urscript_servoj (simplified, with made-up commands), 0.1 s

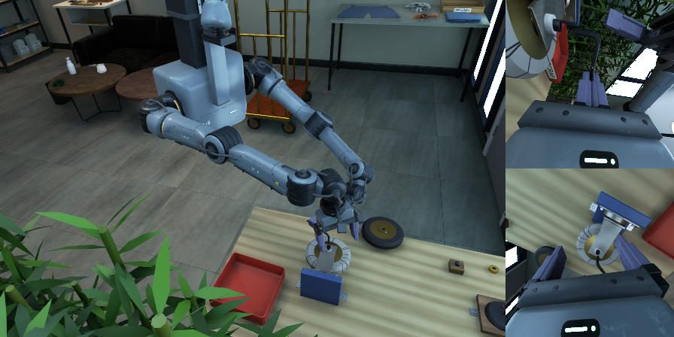R joints 86 -8 -8 5 -51 -77 -94, 729 -74 196, 15 8 -99, -43 -89 -14, 94. L joints 57 14 -53 46 -58 46 -71, 612 -43 162, -2 -100 0, 0 0 100, 5. Torso joints 435. Base. Camera 1129 -689 1014, -62 50 -60, 66 75 -7
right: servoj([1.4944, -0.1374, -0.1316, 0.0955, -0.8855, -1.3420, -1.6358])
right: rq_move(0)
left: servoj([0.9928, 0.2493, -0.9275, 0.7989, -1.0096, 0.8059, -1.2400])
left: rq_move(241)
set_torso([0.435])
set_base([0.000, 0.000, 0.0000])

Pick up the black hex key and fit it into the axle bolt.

left: servoj([0.9961, 0.2449, -0.9434, 0.7794, -1.0049, 0.8225, -1.2491])
left: rq_move(255)
set_base([0.000, 0.000, -0.0004])
